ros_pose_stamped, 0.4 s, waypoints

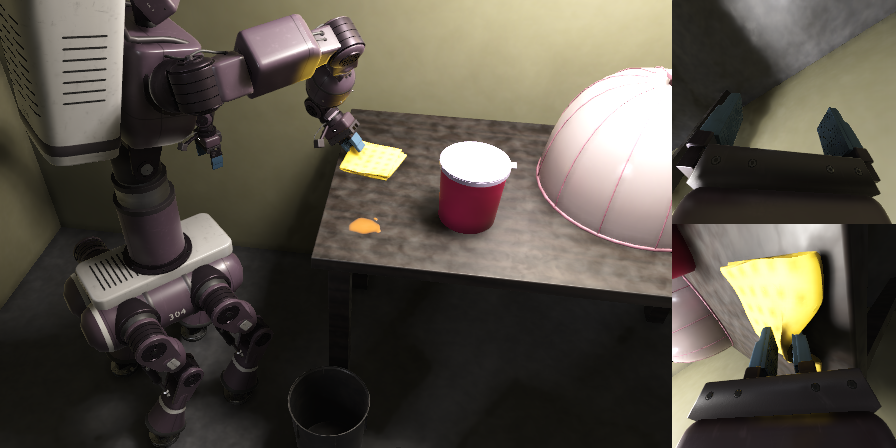R 638 -148 799, 35 -58 -73, -37 63 -68, 20. L 373 333 602, 0 0 -100, -1 100 0, 94. Camera -359 -1418 1885, 45 61 -65, 81 -59 0
right_pose: {position: {x: 0.6377, y: -0.1476, z: 0.7991}, orientation: {x: -0.247, y: 0.897, z: -0.352, w: 0.100}}
right_gripper: {position: 0.0200}
left_pose: {position: {x: 0.3725, y: 0.3327, z: 0.6022}, orientation: {x: 0.005, y: -1.000, z: 0.001, w: 0.001}}
left_gripper: {position: 0.0940}

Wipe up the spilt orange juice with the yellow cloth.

right_pose: {position: {x: 0.5915, y: -0.2272, z: 0.7946}, orientation: {x: -0.208, y: 0.913, z: -0.341, w: 0.078}}
right_gripper: {position: 0.0003}
left_pose: {position: {x: 0.3730, y: 0.3327, z: 0.6028}, orientation: {x: 0.005, y: -1.000, z: 0.002, w: 0.000}}
